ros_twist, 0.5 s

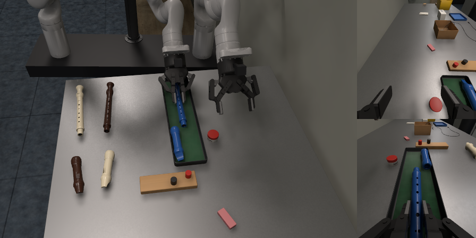R 492 206 879, 80 10 -59, 12 -99 0, 19. L 650 367 985, 77 12 -63, 15 -99 0, 85. Camera 1277 170 1649, -66 3 -75, 2 100 3

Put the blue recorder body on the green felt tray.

right_twist: {linear: {x: 0.001, y: 0.000, z: 0.000}, angular: {x: -0.01, y: 0.00, z: 0.00}}
right_gripper: {position: 0.033}
left_twist: {linear: {x: 0.000, y: 0.000, z: 0.000}, angular: {x: 0.00, y: 0.00, z: 0.00}}
left_gripper: {position: 0.085}
